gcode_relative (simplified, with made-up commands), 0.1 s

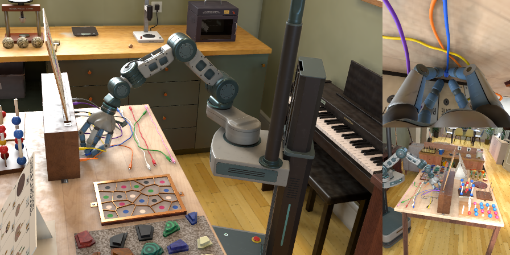R 630 221 27, 34 35 -87, -8 93 35, 22, tips 0 -21 158, 21 0 158, 0 21 158, -21 0 157. Base. Camera 37 1670 925, 12 -88 -45, -98 -17 7

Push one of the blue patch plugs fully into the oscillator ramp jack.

G91 G1 X0.0 Y0.0 Z0.0 A0.0 B0.0 C0.0 S22.9
